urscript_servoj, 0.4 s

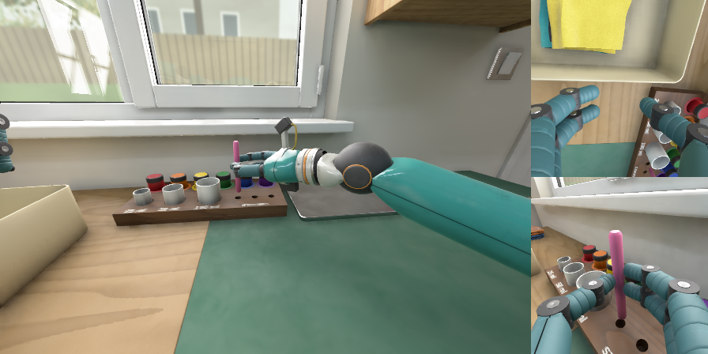R joints 33 34 -30 105 38 -25 94, 570 -43 114, 73 67 -16, 68 -74 0, 7, tips 0 -13 145, 12 12 146, -12 11 146. L joints 103 81 -91 116 -85 72 56, 446 264 163, 18 -1 -98, 98 0 18, 42, tips 0 30 145, 12 -29 147, -12 -29 147. Torso joints 481. Base. Head -12 22. Camera 199 -19 234, 91 -19 -37, -21 -98 0
servoj([0.5739, 0.5852, -0.5249, 1.8260, 0.6674, -0.4303, 1.6389]) # right
rq_move(241) # right
set_thumb([0.000, -0.013, 0.145]) # right
set_index([0.012, 0.012, 0.146]) # right
set_middle([-0.012, 0.011, 0.146]) # right
servoj([1.8013, 1.4095, -1.5912, 2.0302, -1.4854, 1.2553, 0.9859]) # left
rq_move(170) # left
set_thumb([0.000, 0.030, 0.145]) # left
set_index([0.012, -0.029, 0.147]) # left
set_middle([-0.012, -0.029, 0.147]) # left
set_torso([0.481])
set_base([0.000, 0.000, 0.0000])
set_head([-0.2094, 0.3835])

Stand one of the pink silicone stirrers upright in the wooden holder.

servoj([0.5808, 0.5875, -0.5375, 1.8216, 0.6484, -0.4236, 1.6621]) # right
rq_move(255) # right
set_thumb([0.000, -0.007, 0.143]) # right
set_index([0.012, 0.007, 0.145]) # right
set_middle([-0.012, 0.007, 0.145]) # right
servoj([1.8003, 1.4087, -1.5916, 2.0297, -1.4855, 1.2547, 0.9858]) # left
rq_move(171) # left
set_index([0.012, -0.030, 0.147]) # left
set_head([-0.2086, 0.3853])
